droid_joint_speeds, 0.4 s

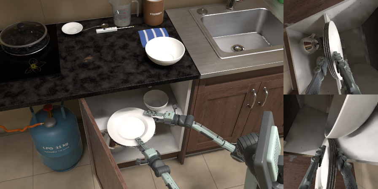R joints -19 21 51 118 29 -39 -92, 439 -661 557, 82 -55 -19, -20 4 -98, 35. L joints 70 -23 -93 52 -124 7 104, 533 -494 551, 26 -94 -24, 2 -24 97, 20. Torso joints 10. Camera 760 478 1952, -17 -68 -72, -97 24 1

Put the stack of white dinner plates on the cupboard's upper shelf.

[-0.03, -0.02, 0.03, 0.08, 0.02, -0.10, 0.05, 0.62, 0.00, 0.00, 0.00, 0.00, 0.00, 0.00, 0.00, 1.00, 0.000]
